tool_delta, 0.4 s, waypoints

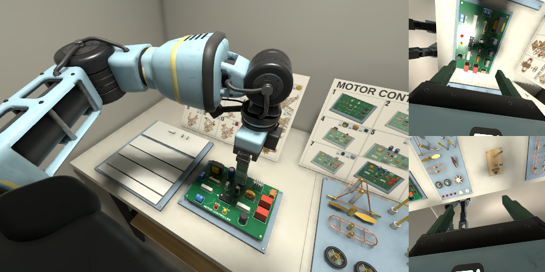R 491 169 -16, 0 100 0, 85 0 -52, 110. L 103 331 283, 1 100 1, 51 -2 86, 90. Base. Head 31 41. Camera 493, 0 66 75, 100 0 0

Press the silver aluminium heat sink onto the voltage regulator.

R500500500500500500500 L479538546502500500438 B499500500
